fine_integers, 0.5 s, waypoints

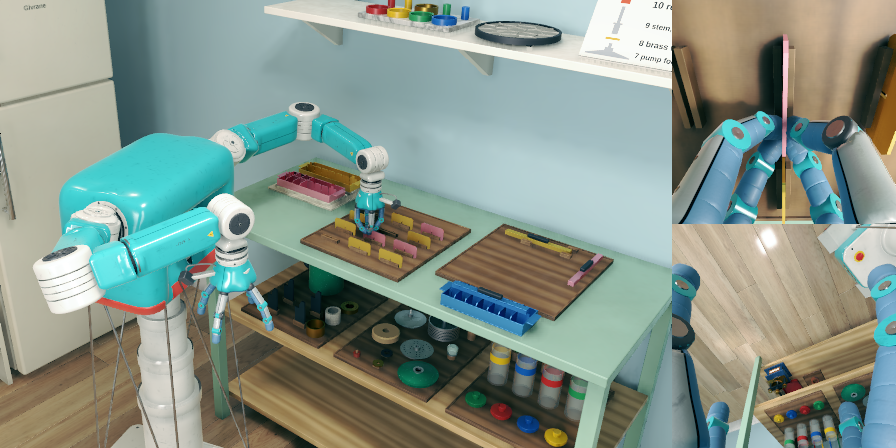R 391 -314 206, 0 0 -100, 0 100 0, 126, tips 0 -73 123, 72 0 123, 0 72 123, -72 0 123. L 410 446 45, -1 -1 -100, 46 -89 0, 2, tips 0 8 122, 7 0 123, 0 -7 123, -7 0 123. Base. Camera 989 -1382 1006, -31 84 -44, 93 36 2
39099,-31445,20575,34,-31414,-14,12610,0,-7258,12321,7240,0,12327,0,7240,12327,-7240,0,12327,41036,44569,4460,30471,7426,-118,164,0,769,12227,695,0,12303,0,-735,12260,-715,0,12285,0,0,0

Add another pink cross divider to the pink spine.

39071,-31453,20590,33,-31406,-15,12610,0,-7253,12323,7235,0,12329,0,7235,12329,-7235,0,12329,40662,44882,8437,30412,7693,-131,0,0,-1195,10894,-2227,0,9883,0,2091,9917,2209,0,9855,-10,1,-1
